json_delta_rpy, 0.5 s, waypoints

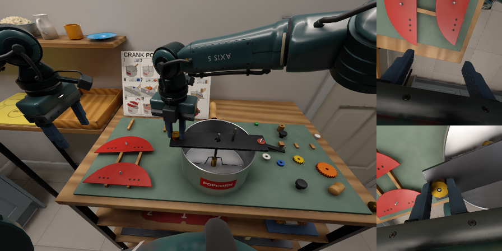R 435 101 996, 0 1 -100, -6 -100 -1, 25. L 364 360 1032, 0 -1 -100, -100 -8 0, 78. Base. Head 9 41. Camera 113 14 1312, 75 12 -65, 16 -99 0

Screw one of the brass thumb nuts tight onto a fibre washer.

{"right": {"position": {"x": 0.1, "y": -1.0, "z": 0.0}, "rotation": {"roll": -0.3, "pitch": -0.1, "yaw": -21.4}, "grip": 0.00}, "left": {"position": {"x": 0.1, "y": -0.2, "z": -0.2}}, "base": {"forward": 0.0, "left": 0.1, "turn_left": 0.0}}
